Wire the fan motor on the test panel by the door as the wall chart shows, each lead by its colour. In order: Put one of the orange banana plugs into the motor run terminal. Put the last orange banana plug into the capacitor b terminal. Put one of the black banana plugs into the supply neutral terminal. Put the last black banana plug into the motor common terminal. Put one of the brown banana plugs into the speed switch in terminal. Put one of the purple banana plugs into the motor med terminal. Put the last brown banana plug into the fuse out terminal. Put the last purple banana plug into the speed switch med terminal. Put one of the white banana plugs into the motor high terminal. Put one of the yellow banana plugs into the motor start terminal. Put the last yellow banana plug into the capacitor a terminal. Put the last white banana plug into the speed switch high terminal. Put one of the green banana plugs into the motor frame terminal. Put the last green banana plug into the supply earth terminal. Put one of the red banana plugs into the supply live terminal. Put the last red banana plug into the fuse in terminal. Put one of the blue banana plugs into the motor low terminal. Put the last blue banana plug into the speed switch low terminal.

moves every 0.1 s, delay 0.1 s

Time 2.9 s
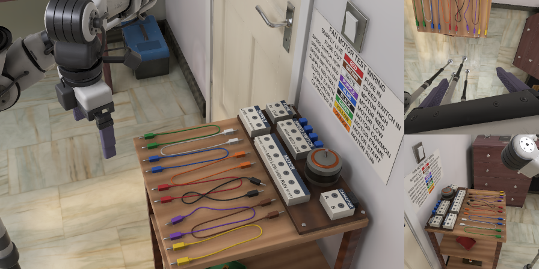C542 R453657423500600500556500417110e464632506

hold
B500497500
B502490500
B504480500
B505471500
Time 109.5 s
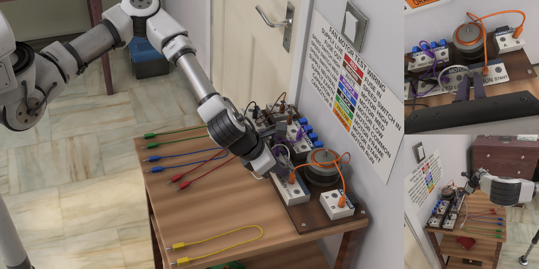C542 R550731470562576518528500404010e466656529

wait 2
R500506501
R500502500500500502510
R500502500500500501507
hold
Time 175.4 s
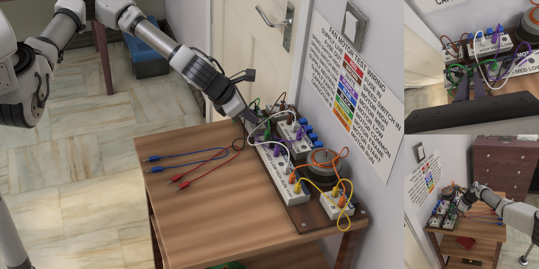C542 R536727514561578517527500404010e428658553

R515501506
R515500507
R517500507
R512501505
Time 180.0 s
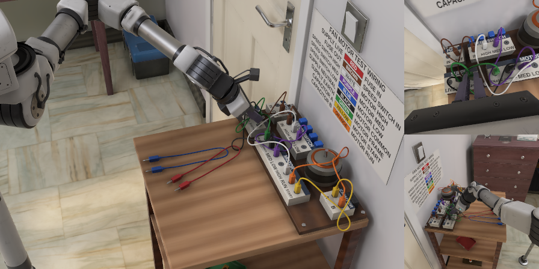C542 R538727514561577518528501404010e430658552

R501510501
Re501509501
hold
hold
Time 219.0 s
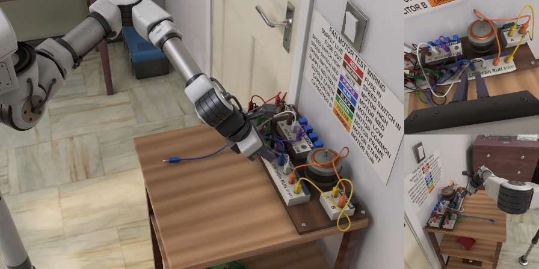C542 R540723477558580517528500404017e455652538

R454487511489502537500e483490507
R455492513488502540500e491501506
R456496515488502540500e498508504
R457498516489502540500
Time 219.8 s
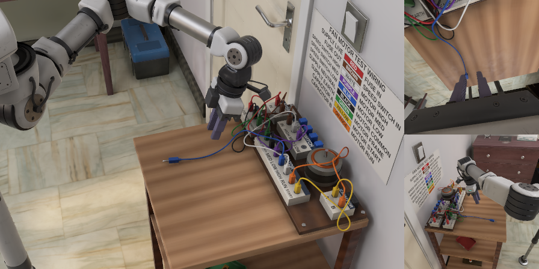C542 R505716488466594492523501403024e450653541

R475528512492501533500e524508485
R484533507495501524500e525511484
R493530504497501513500e517511489
R498520502
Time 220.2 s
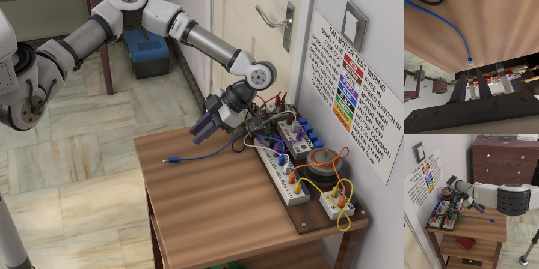C542 R494728494426566485521500402024e460658535

R500510500
R500504500
hold
hold
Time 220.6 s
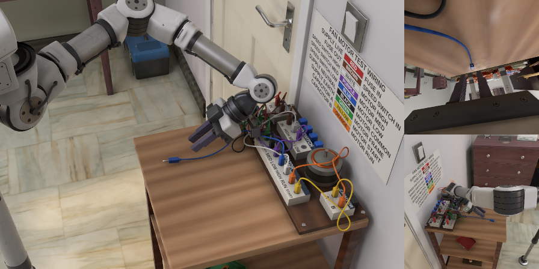C542 R494731494425565484520500402024e461659535

hold
R495501499
R490503497500501500500
R481506494500503500500
R474509492500505500500
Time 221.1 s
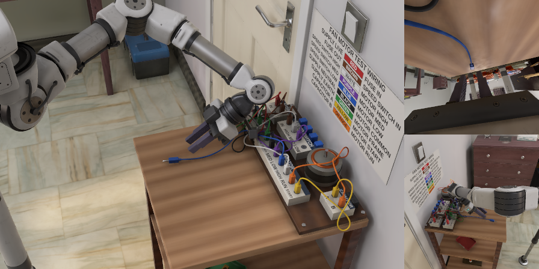C542 R491732493425565485520500402024e460659536

R473515493500505500500
R479518494500505500500
R488518497
R495514498e502503499
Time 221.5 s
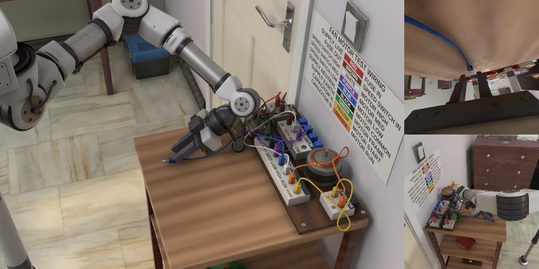C542 R482738491424565490513500401024e457661538

R499510500e502503499
R501506500
hold
hold
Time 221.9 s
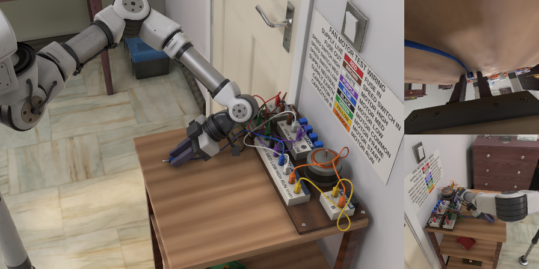C542 R481741490424564491512500401024e457662538

hold
R501502500500500500476
hold
hold
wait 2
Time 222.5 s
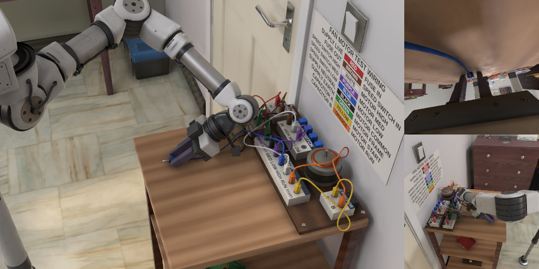C542 R481741490424564491512500401024e458663538

hold
hold
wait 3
R500492500
R500479500
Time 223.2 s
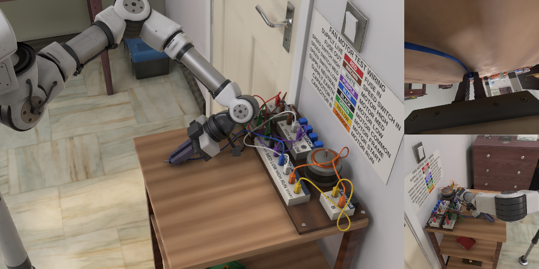C542 R481741490424564491512500401010e458663538

R503459501501499495500
R509446501502499491500e484459502
R523446500503498483500e484454498
R539456499504498477500e487460495
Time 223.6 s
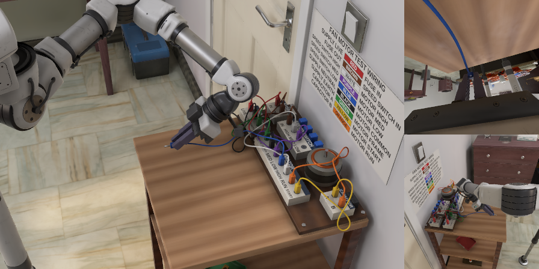C542 R485722491433574491514501401010e452648539

R551472500505497472500e491472495
R557483500505497470500e495492500
R559490500506497469500e498508505
R559493499506497469500e500513505
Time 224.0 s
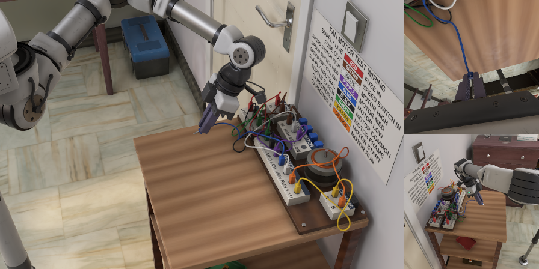C542 R507713490467594495518501402010e450643538

R559494499507497469500e501504501
R558494499507497469500
R558494499507497469500
R557495499507497469500
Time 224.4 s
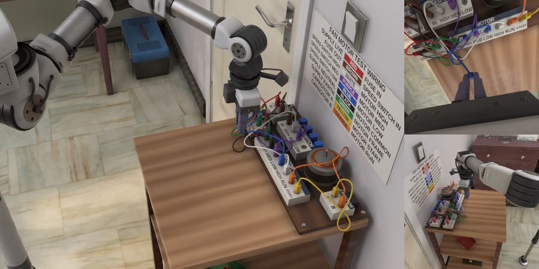C542 R527711489503600502522501402010e450643538

R557498501508497469500e506510500
R557500503509497469500e509518501
R557505507508497471500e512520499
R554511510507498474500e513516496
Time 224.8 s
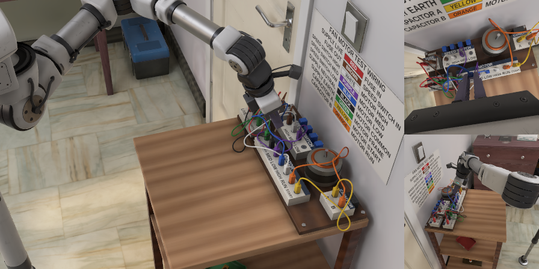C542 R550710490543590512526501403010e453646537

R542524511505499481500
R528535509503499489500
R514534505
R505525502
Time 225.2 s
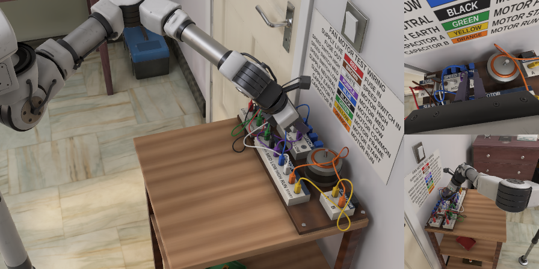C542 R565719493561577518528500404010e458653536

R500512500
hold
R500501500
hold
R500501500
hold
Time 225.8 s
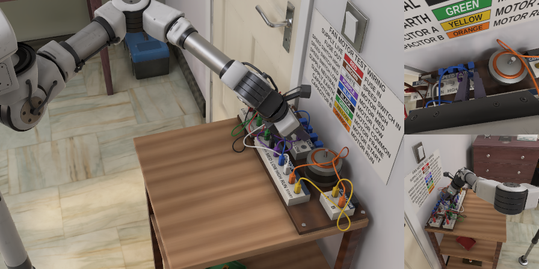C542 R566724493561577518528500404010e460657535

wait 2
R500504500
R500507500
R500509500
R500508500
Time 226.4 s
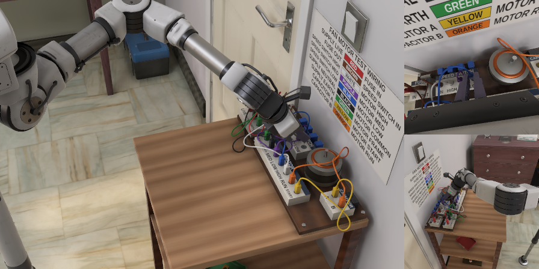C542 R565725493561577518528500404010e460658535

R500506500
R500505500
R500506500
R500507500
